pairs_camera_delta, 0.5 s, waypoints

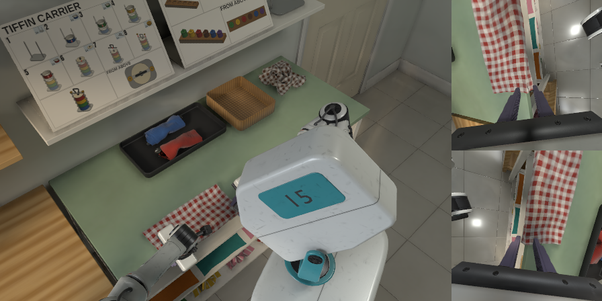R 43 197 1354, -25 42 87, -60 -77 19, 34. L -173 331 1230, -25 41 88, 60 77 -19, 34. Base. Camera 1942, 0 -67 -74

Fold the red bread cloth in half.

R: position x=+2 y=-7 z=-10 rotation rx=+0.0 ry=+0.2 rz=+0.0 | L: position x=+1 y=-7 z=-10 rotation rx=-0.1 ry=+0.1 rz=+0.0
